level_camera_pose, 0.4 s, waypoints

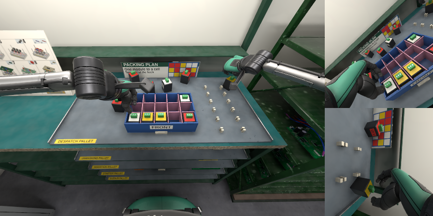R 369 362 553, 57 71 41, -59 1 80, 43, tips 15 17 125, 24 75 125, 6 75 126, -10 40 64, -21 39 58. L -114 329 299, 0 100 2, -5 2 -100, 23, tips 14 -28 124, 24 -66 125, 7 -66 125, -10 -40 59, -22 -41 52. Base. Head -1 43. Camera 461, 0 75 66, 100 0 0
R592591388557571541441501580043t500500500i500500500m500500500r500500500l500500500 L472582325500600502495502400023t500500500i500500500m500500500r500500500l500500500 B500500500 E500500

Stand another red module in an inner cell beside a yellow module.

R593583388548581534441501581024t500510500i500492500m500492500r500500503l500501502 L465580332500600501448501415024t500501500m499500500r500500504l501502506
